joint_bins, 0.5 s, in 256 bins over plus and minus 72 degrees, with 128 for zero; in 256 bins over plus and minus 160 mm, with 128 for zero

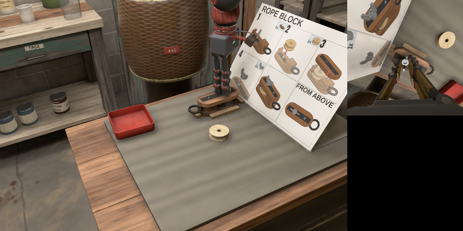R joints -15 38 14 116 0 12 147, 491 122 86, 1 0 -100, 74 -67 0, 20. Torso joints 425. Camera 1369 -144 621, -81 9 -57, 16 99 -7

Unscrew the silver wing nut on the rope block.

128 127 130 127 128 128 24 0 128
